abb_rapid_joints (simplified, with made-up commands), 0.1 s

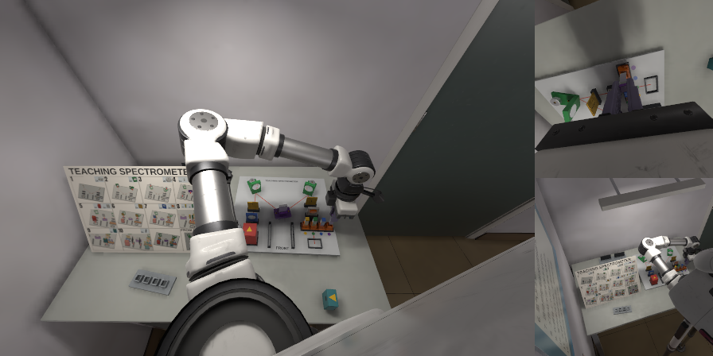R joints -3 103 101 120 84 74 -2, 480 -347 101, -1 0 -100, -92 38 0, 12. Torso joints 684. Base. Head -20 48. Camera 244 -27 653, 63 -23 -74, -34 -94 0
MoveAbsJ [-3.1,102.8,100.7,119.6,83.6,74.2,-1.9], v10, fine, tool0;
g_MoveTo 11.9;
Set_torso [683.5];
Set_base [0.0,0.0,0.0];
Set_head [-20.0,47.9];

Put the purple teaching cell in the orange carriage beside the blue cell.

MoveAbsJ [-3.1,102.6,101.1,119.7,84.0,74.0,-1.9], v20, fine, tool0;
g_MoveTo 8.1;
Set_base [-0.1,0.0,0.0];
